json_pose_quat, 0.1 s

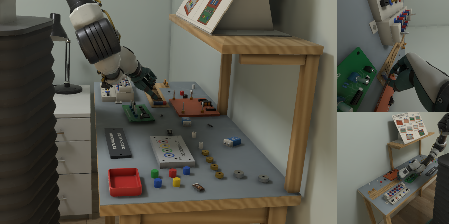R 285 -453 40, 17 -67 -72, 96 29 -4, 6, tips 15 32 124, 16 62 125, 6 44 74, -10 41 65, -22 39 60. Base. Camera -1236 -644 474, 95 9 -31, 10 -99 4
{"arm": {"position": [0.285, -0.453, 0.040], "rotation": [0.291, 0.547, 0.748, -0.238], "gripper": 0.006, "thumb": [0.015, 0.032, 0.124], "index": [0.016, 0.062, 0.125], "middle": [0.006, 0.044, 0.074], "ring": [-0.010, 0.041, 0.065], "little": [-0.022, 0.039, 0.060]}, "base": [0.000, 0.000, 0.000]}

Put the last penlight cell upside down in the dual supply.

{"arm": {"position": [0.285, -0.452, 0.032], "rotation": [0.290, 0.551, 0.745, -0.239], "gripper": 0.007, "middle": [0.006, 0.044, 0.073], "ring": [-0.010, 0.041, 0.066], "little": [-0.021, 0.040, 0.059]}}
